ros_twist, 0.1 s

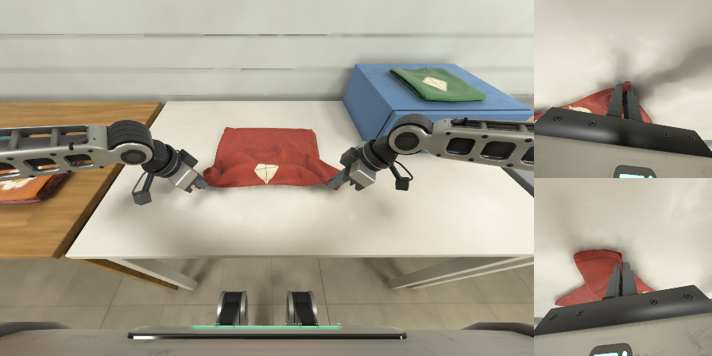R 416 -186 816, 15 37 -92, -90 43 3, 2. L 413 183 817, 27 -25 -93, 67 75 0, 5. Base. Head 0 52. Camera 116 0 1215, 62 0 -78, 0 -100 0

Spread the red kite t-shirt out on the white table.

right_twist: {linear: {x: -0.043, y: 0.003, z: -0.025}, angular: {x: -0.19, y: -0.03, z: 0.01}}
right_gripper: {position: 0.000}
left_twist: {linear: {x: -0.038, y: 0.001, z: -0.027}, angular: {x: 0.08, y: 0.12, z: 0.00}}
left_gripper: {position: 0.004}
cmd_vel: {linear: {x: 0.000, y: 0.000}, angular: {z: 0.00}}
head: {pan: 0.00, tilt: 0.00}
